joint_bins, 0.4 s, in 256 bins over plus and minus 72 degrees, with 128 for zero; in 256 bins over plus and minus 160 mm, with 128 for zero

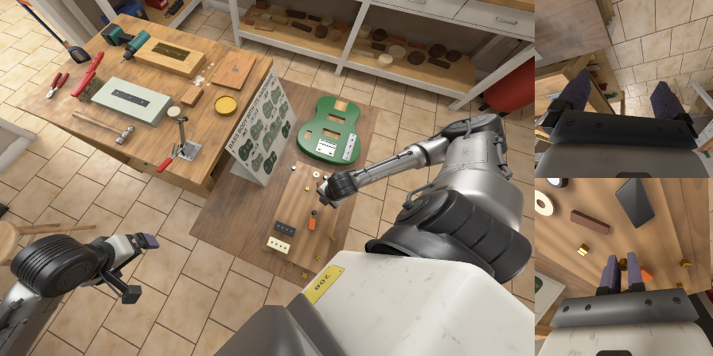R joints -5 74 -55 136 31 -67 -25, 173 -328 92, 0 0 -100, -100 -3 0, 14. L joints 62 56 -67 128 78 -99 68, 400 240 315, 0 0 -100, 0 100 0, 94. Torso joints 415. Base. Camera 201 -36 807, 26 -23 -94, -66 -75 0

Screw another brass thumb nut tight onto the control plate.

128 149 133 110 152 157 123 0 128 128 128 128 128 128 128 255 128 128 128 128
